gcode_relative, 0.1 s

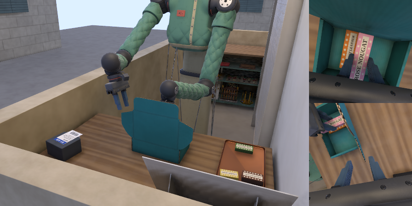R 928 38 234, 1 31 -95, 100 -5 0, 40. L 838 209 106, 26 3 -96, 10 -99 0, 33. Base. Camera 1795 709 709, -80 -46 -39, -51 86 2

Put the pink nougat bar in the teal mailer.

T1 G91 G1 X0.1 Y-0.5 Z0.0
T2 G91 G1 X2.6 Y-17.1 Z-1.8 A0.0 B0.0 C0.0 S22.2
